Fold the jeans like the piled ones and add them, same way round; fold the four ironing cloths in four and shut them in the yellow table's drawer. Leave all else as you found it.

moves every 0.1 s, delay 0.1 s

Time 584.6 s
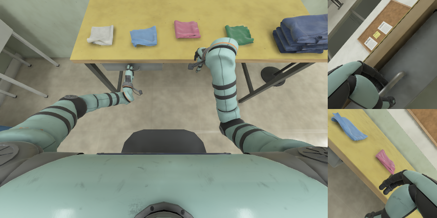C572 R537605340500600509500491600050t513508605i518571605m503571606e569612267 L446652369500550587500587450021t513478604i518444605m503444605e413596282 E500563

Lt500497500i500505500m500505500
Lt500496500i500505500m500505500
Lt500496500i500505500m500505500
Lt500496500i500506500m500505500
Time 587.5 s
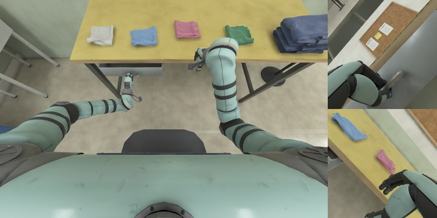C572 R537605340500600509500491600050t513508605i518571605m503571606e569612266 L446653356500550586500586450000t514466603i518458605m506461604e405598275 E500563

L501497487
L501497488
L501497492
hold
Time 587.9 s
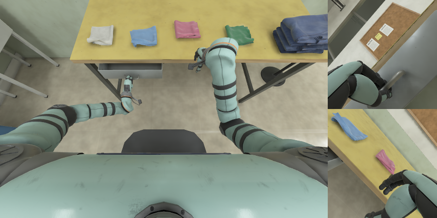C572 R537605340500600509500491600050t513508605i518571605m503571606e569612266 L446653352500550586500586450000t514466603i518458605m506461603e403598272 E500563

L501497497
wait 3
L501497496
L501497494
L500497492
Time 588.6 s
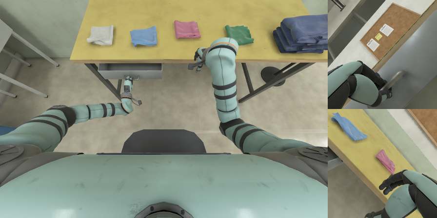C572 R537605340500600509500491600050t513508605i518571605m503571606e569612266 L446653351500550586500586450000t514466603i518458605m506461603e403598272 E500563

L500497491
L501497492
L501497492
L500497491
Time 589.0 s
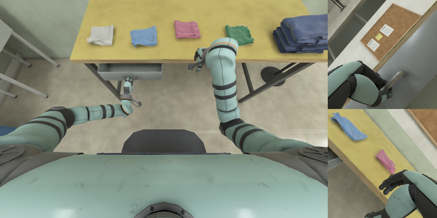C572 R537605340500600509500491600050t513508605i518571605m503571606e569612266 L446653349500550586500586450000t514466603i518458605m506461603e402598271 E500563

L500497491
L501497492
L501497492
L500497492
